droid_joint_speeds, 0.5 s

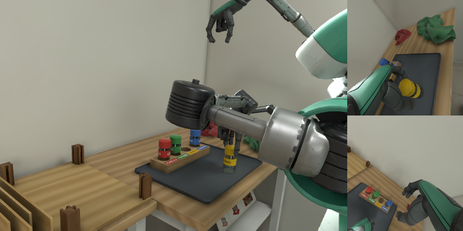R joints 149 34 -94 71 -80 97 -143, 513 -169 488, -1 -1 -100, 100 1 -1, 45, tips 16 17 124, 24 77 125, 7 77 125, -10 40 66, -21 39 60. L joints 108 11 -97 106 67 -61 60, 415 -159 99, -1 0 -100, -73 69 1, 62, tips 15 -8 124, 24 -85 125, 6 -85 125, -10 -40 66, -21 -39 60. Torso joints 228. Base. Camera 7 745 449, 59 -77 -24, -79 -62 5

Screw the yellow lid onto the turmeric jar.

[-0.01, 0.00, 0.00, 0.01, 0.00, -0.01, 0.01, 0.53, 0.000, 0.000, 0.000, 0.000, 0.000, 0.000, 0.000, 0.000, 0.000, 0.000, 0.000, 0.000, 0.000, 0.000, 0.000, -0.11, -0.68, 0.10, -0.55, -0.04, -1.37, 1.84, 0.36, 0.000, 0.000, 0.000, 0.000, 0.000, 0.000, 0.000, 0.000, 0.000, 0.000, 0.000, 0.000, 0.000, 0.000, 0.000, 0.004, 0.000, 0.000, 0.000]
